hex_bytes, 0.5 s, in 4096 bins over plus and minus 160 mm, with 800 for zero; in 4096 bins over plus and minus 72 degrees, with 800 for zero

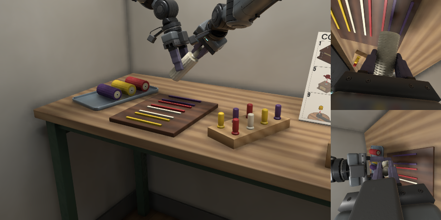R 105 251 1222, -33 63 70, 62 70 -34, 16. L 54 305 1244, 27 92 -29, 56 9 82, 46. Base. Camera 459, -1 35 94, 100 3 0

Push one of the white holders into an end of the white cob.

8168047DD7FD806802B348287FC80A8028098019C8800800800
